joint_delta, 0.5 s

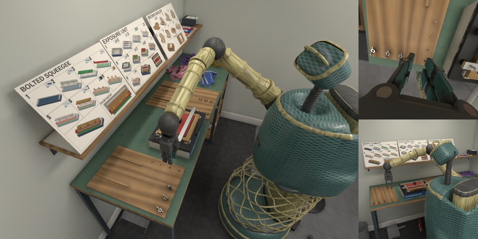R joints 127 5 62 92 -50 -70 91, 680 183 165, 0 0 -100, -37 -93 1, 28. Torso joints 492. Camera 602 747 937, 4 -74 -68, -100 -8 2

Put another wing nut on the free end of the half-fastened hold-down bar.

R468374491384531516625500
